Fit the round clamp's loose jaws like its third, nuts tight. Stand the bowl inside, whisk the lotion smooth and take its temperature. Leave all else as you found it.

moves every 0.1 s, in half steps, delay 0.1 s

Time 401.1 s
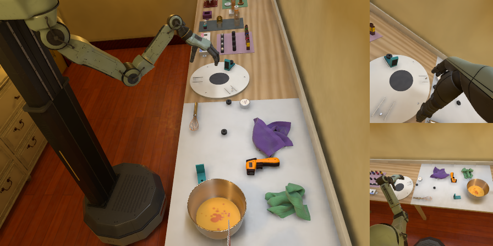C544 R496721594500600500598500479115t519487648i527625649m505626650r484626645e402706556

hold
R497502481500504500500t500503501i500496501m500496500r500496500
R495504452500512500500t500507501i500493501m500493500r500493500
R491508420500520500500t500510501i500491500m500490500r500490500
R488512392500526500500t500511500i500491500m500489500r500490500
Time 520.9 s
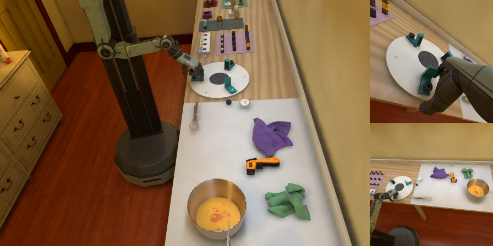C544 R478760614499600501596501474059t519504649i516611649m508553589r486548579e362702622

R501500507500468500500i504497501
R499502508500468500500i505496501
R499500508500466500500
R499500506500508500500i506495502 B500500500
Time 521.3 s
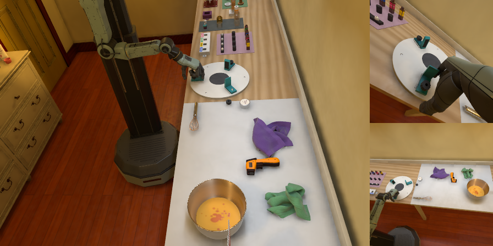C544 R478760611499600501600501493059t519504649i516611649m508553589r486548579e363702622

Ri507495502
R499500513
hold
Ri505495501
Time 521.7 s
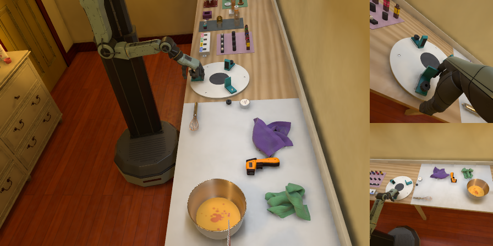C544 R478760612499600501598501482058t519504649i519609650m508553589r486548579e363702622

R498500510500496500500t500496500i505500501
R498500510500500500500t500493500i505505501
R498500510500504500500t500490500i505507501
R499502508500506500500t500490500i505509500
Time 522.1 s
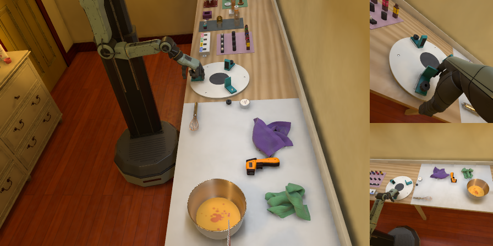C544 R478760612500600502598501480069t519496649i522617650m508553589r486548579e362702622

R498502505499506502500t501490499i504511497
R497502503499506502500i503509497
R497502501500506500500
R497502501500508500500t500499500i495500500
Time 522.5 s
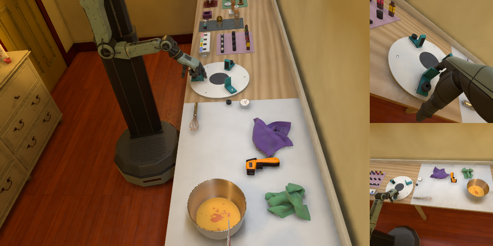C544 R478760613499600501597501475084t520487648i526628647m508553589r486548579e362702622

R500500500498508499500i494497501
R500500500500506500500i495496501
R500500500
Ri498498500
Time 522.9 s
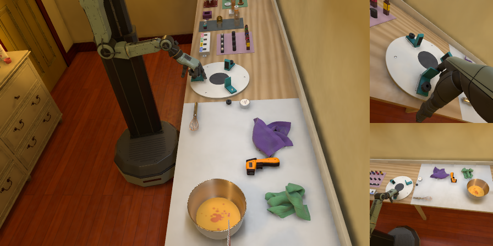C544 R478760613499600501596501471083t520487647i521625648m508553589r486548579e362702622

hold
hold
Ri500501500
hold
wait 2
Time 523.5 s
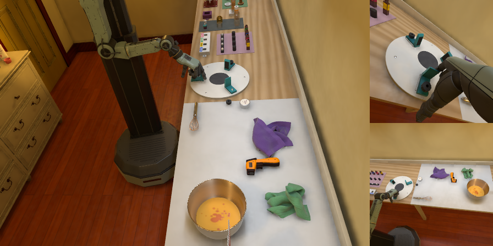C544 R478760613499600501596501471083t520487647i519626648m508553589r486548579e362702622

hold
R499500502500490500500i501499501
R500500504500478500500
R500500504500472500500i501498501
R498502504500472500500
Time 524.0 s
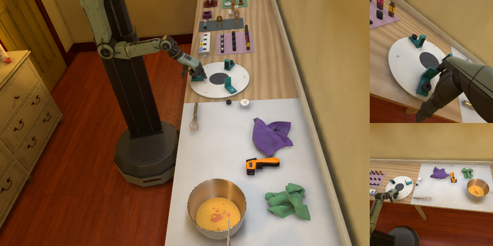C544 R478760613499600501598501481083t520487647i520626648m508553589r486548579e363702622

R498502504500472500500
R498500505500472500500i500498501
R498500505500480500500
R499500508
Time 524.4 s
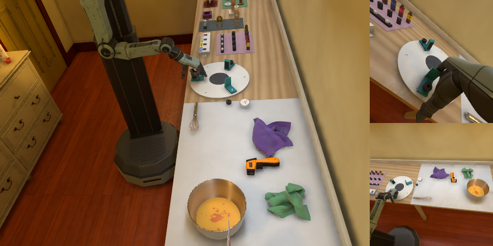C544 R478760614499600501600501501083t520487647i520626648m508553589r486548579e364702622

R499500502500500500500
hold
hold
Ri500497501m499500501
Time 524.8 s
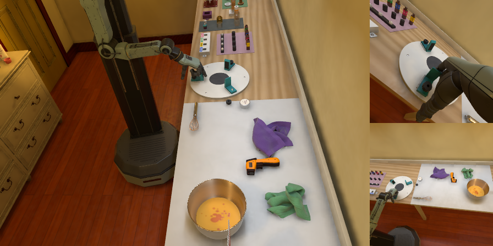C544 R478760614499600501600501501083t520487647i520625648m508553589r486548579e364702622

hold
hold
R498500504498502499500
R498500504498506499500
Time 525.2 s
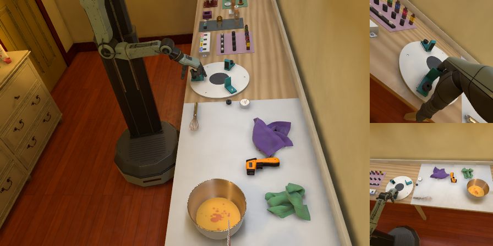C544 R478760614499600502600501501083t520487647i520625648m508552590r486548579e364702622

R499498502498508499500
R499498502500508500500
R499500502500506500500
R499500502498506499500i499498500
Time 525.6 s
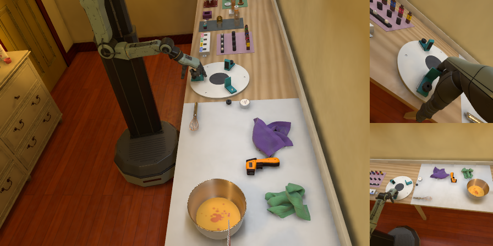C544 R478760614499600502600501495082t520487647i520624649m507553590r486548579e363702622

R500500500497508501500m500500499
R500500500500508500500
R500498500500508500500i500501500
Ri500502500
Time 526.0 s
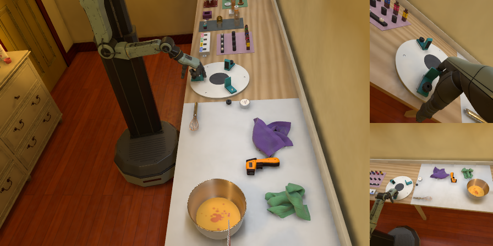C544 R478760614499600501599501489081t520487647i519623649m507553589r486548579e363702622

R500500500i500502500
hold
hold
R500500500
hold
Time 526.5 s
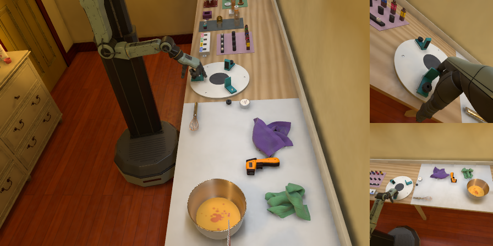C544 R479760614499600501599501488082t520487647i520625649m507553589r486548579e363702622

Ri501500500
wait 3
R497500501
R497498501
hold
Ri500502499
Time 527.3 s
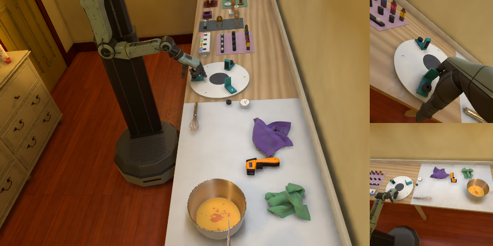C544 R479759614499600501599501488082t520487647i520624649m507553589r486548579e363702622

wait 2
R498496504
R498492505i499503499
R498488505
R498486505
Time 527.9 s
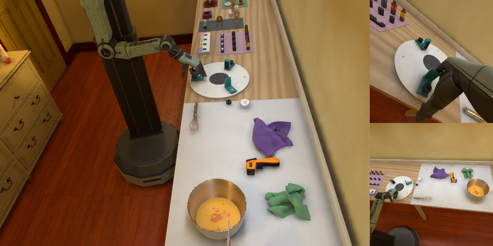C544 R478758614499600501599501488083t520487647i519626648m508553589r486548579e363702622

R499486506m500500501
R499490506i501499500
R500494504
hold
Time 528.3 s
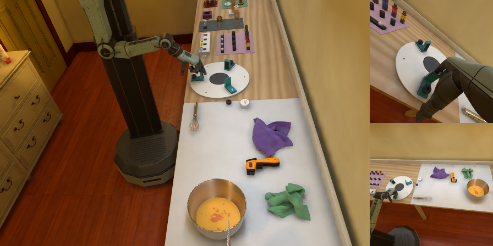C544 R478756616499600501599501488083t520487647i520625648m508553590r486548579e362702622

hold
R501500498500498500500
R501500498500488500500
R500500500500478500500
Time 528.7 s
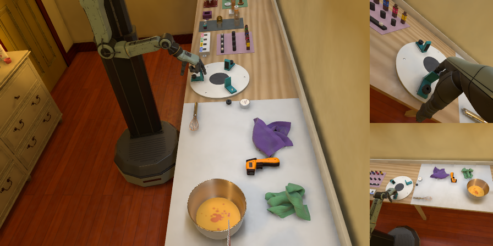C544 R478756616499600501600501492083t520487647i520625648m508553590r486548579e363702622

R501500498500476500500
R503500499500484500500
hold
hold
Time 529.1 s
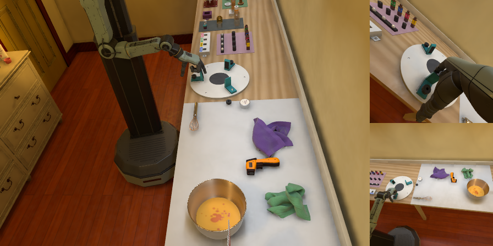C544 R478756615499600501600501504083t520487647i520625648m508553590r486548579e364702622

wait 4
R500502500
R499506502
R499510502
R500512500
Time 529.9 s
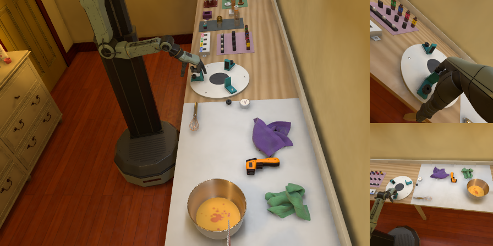C544 R478757616499600501600501504083t520487647i520625648m508553590r486548579e364702622

R500512500m500500499
R498516499
R502500501500500500500
R500500500501500503500
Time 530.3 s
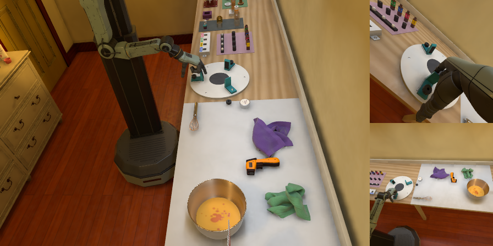C544 R479757616501600500600499504083t520487647i520625648m508553589r486548579e363702622

Rm501500501
hold
hold
hold
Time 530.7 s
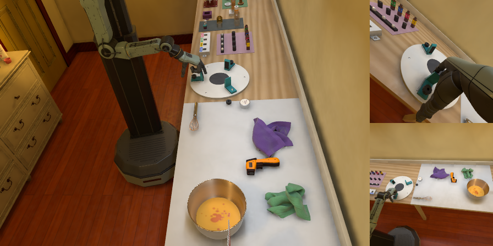C544 R479757616500600501600500504083t520487647i520625648m508553590r486548579e364702622

hold
R498502499t500506501i499491502m499500500
Rt500509501i499488502
Rt500508501i500489502
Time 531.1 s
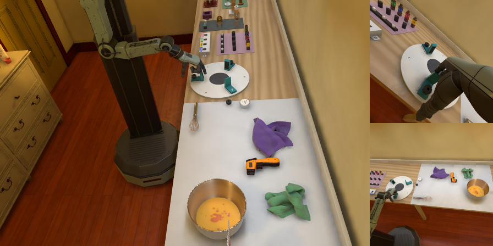C544 R479757616500600501600500504073t520492648i519617650m508553590r486548579e364702622

Rt500506500i500494500
Rt499505500i500499500
Rt500505500
Rt500505500i500500501
Rt500505500
Rt500505500i500499500
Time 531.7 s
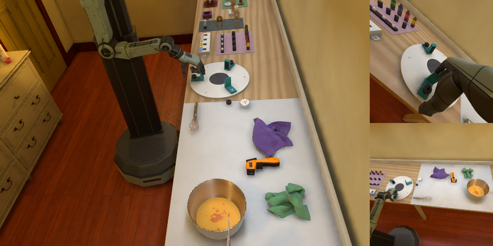C544 R479757616500600501600500504062t520503649i519616650m507553590r486548579e364702622

Rt500505500i501500500
Rt500505500i500501500
Rt500505500
Rt500504500
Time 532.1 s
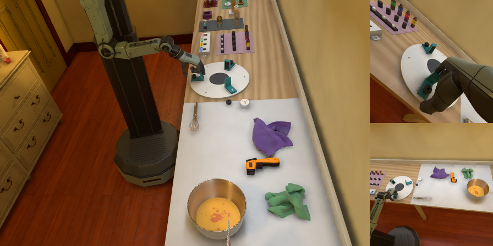C544 R479757616500600501600500504057t520508649i520617650m507553590r486548579e364702622

Rt500504500
Rt500504500
hold
Rt500503500
Rt500503500
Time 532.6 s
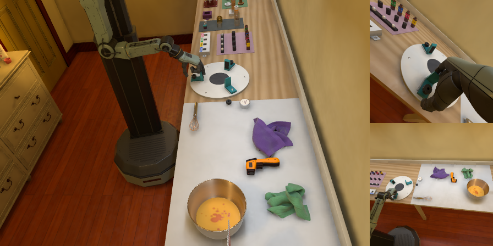C544 R479757616500600501600500504051t520515649i519617650m507553590r486548579e364702622

Rt500503500
Rt500503500
hold
Rt500502500
hold
Rt500502500
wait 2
Rt500501500
Rt500501500
hold
Rt500501500
Rt500501500
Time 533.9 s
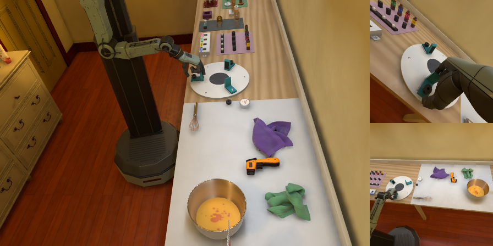C544 R479757616500600501600500504045t520520649i519616650m507553590r486548579e364702622

hold
Rt500498500i500498500m500500499
Rt500502500i500494501m500500497r500500499
Rt500506499i500490502m501499496r500500496
Rt500508499i500490502m501500496
Rt500507499i501490501m500500496r500500496
Rm500500496r500500497
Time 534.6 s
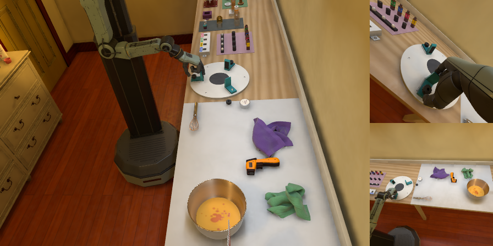C544 R479757616500600501600500504035t520528648i519612651m508553585r486548575e364702622

Rt500503500i501491501m500500496r500500497
Rt500503500i500490501m500500496r500501497
R496502500501500503500m500500496r500501497
Rm500500496r500501497
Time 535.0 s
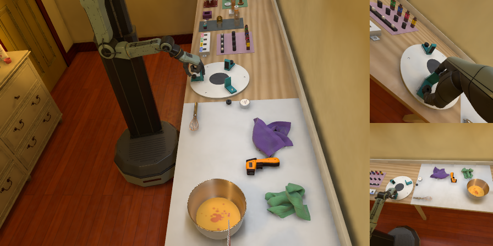C544 R479757616500600501600500504032t520531648i519612651m508553580r486549571e364702622

Rm500500497r500501497
Rm500501497
Rr500502498
hold
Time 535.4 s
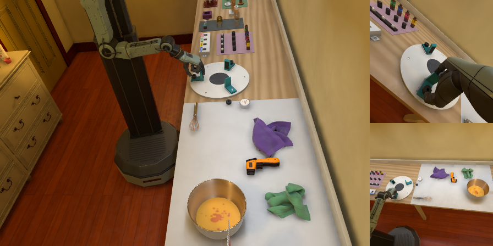C544 R479757616500600501600500504032t520531648i519611651m508554576r486551568e364702622

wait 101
R498500499500500500500
hold
Rt500501499i501489500
R497500501
Rt500501500i501491500
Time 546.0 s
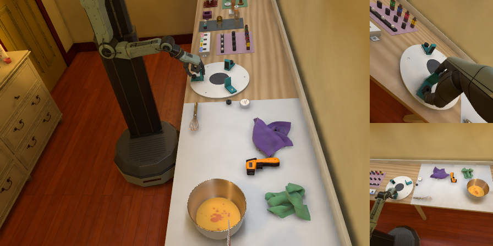C544 R480757615500600501600500504031t520532647i519610650m508554576r486552567e365702622

Rt500490503i501496501m500500502r500499503
Rt500473503i500504500m500499508r500497508
Rt500467501i500508500m500497510r500499509
Rt500473499i500507500m500499511r500499507
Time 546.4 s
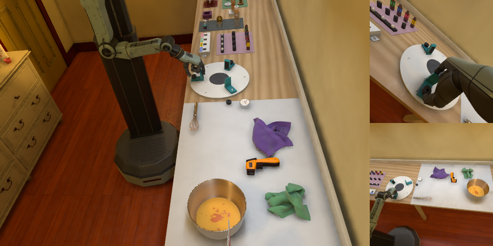C544 R479757616500600501600500504049t520515650i520613650m508552581r486549573e364702622

Rm500501508r500499505
Rm500502507
Ri500499500
hold
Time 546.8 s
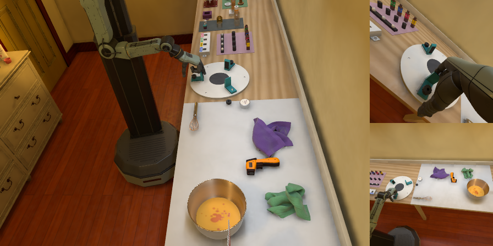C544 R479757616500600501600500504072t520494649i520618650m508552592r486548579e364702622

hold
Rm499500500
R500494500m499500499
R498470499
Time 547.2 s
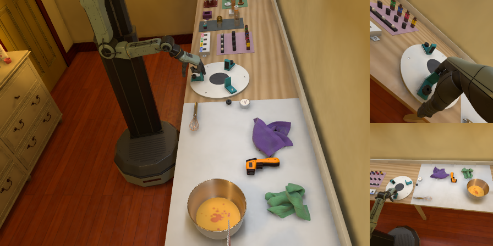C544 R479756616500600501600500504072t520494649i520617650m507553592r486548579e364702622

R496448500500504500500m500500498
R496444500499520502500m501500498
R497454501499536502500t500502500i500499500
R498474499500548500500t500506500i500495500
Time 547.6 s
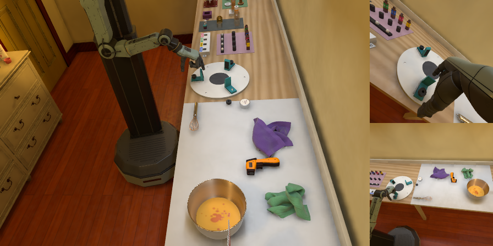C544 R478745616499600501599501489071t520495649i520617650m508553590r486548579e364702622

R498492499500552500500t500509500i500492500
R499500502498554499500t500510500i500491500
R499502502498558499500t500510500i500490500
R498502499500558500500t500510500i500490500
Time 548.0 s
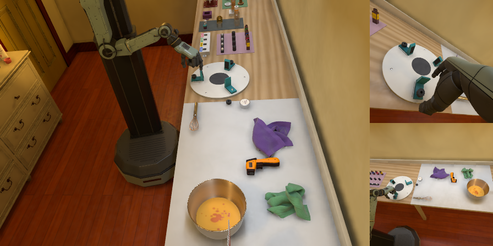C544 R478745616500600500586500449054t520506649i520606650m508553590r486548579e365702621

R498502499499562502500t500511500i500490500
R499502502499566502500t500510500i500490500
R499508502499566502500t500509500i500490500
R498518499499564502500t500509500i500495500
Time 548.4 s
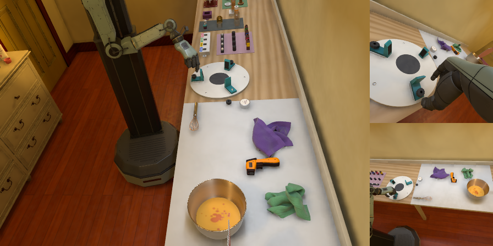C544 R477746615500600500547500412033t520520649i520592650m508553590r486548579e374702622

R500530500499550502500t500502500i500495500
R500542500499526502500t500503500
R498538499t500501499i500495499m500500499
R498520499t500506499i500492499m500500497r500500498
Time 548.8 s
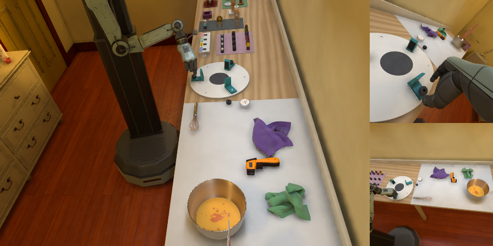C544 R477753615500600499530500405028t520523649i520588650m508553590r486548579e380702624

Rt500501500i499500500m499500500r500500501
Ri500502500m500500501r500500501
hold
hold
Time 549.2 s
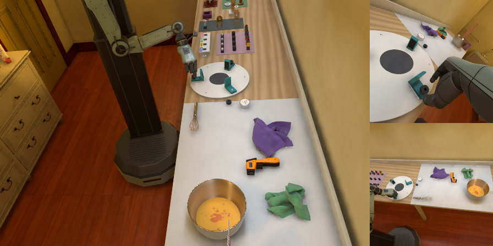C544 R477754615500600500531500405026t520525649i520587650m508553590r486548580e380702624

hold
R502514501t500502500i500499500
R504528502t500505500i500496500
R504530502
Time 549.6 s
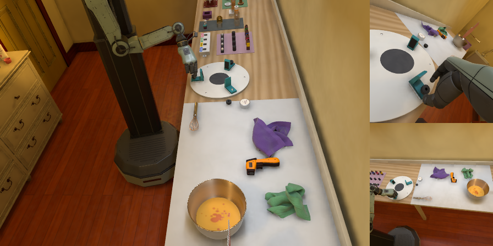C544 R478758616499600500531500405022t520528649i520585650m508553590r486548580e381702624

R504526502t500501500i500499500
R500516500t500505499i500496499m500500498r500500498
Rt500499500i500501500m499500500r501500500
Rt500503500i500497500m500500499r500500499
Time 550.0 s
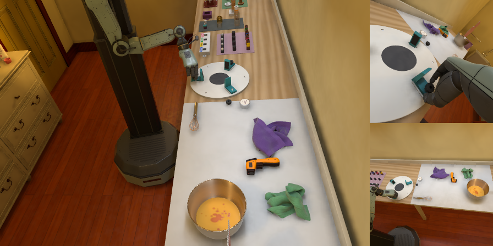C544 R478760616499600500531500405018t520531648i520583649m508553589r487548579e381702624

R500500500t500505499i500494499m500500497r500501497
Rt499500500i500501500m500500501r500500501
Ri500499501
Rt500498501i500499501
